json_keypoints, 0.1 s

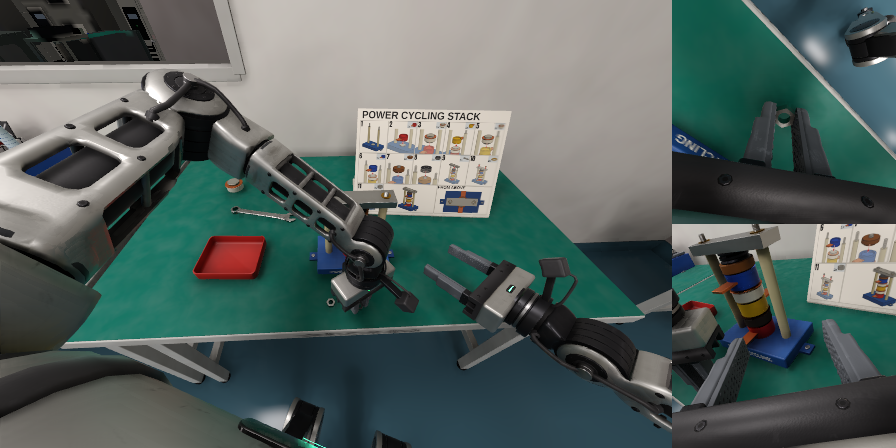R 413 -98 134, 57 80 -18, 82 -58 0, 68. L 333 41 27, 0 0 -100, -78 63 0, 16. Base. Head 17 46. Camera 117 24 490, 66 21 -72, 30 -95 0
{"right": {"points": [345.4, -194.0, 155.3, 377.5, -72.1, 134.2, 449.4, -122.9, 134.1]}, "left": {"points": [332.9, 40.8, 146.9, 318.5, 52.0, 26.9, 346.7, 29.3, 26.8]}, "base": [0.0, 0.0, 0.000], "head": [0.305, 0.801]}

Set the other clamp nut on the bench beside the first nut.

{"right": {"points": [345.3, -194.2, 155.2, 377.4, -72.3, 134.2, 449.3, -123.0, 134.1]}, "left": {"points": [333.5, 42.2, 133.9, 325.8, 47.5, 13.8, 341.3, 34.6, 13.9]}, "head": [0.303, 0.798]}
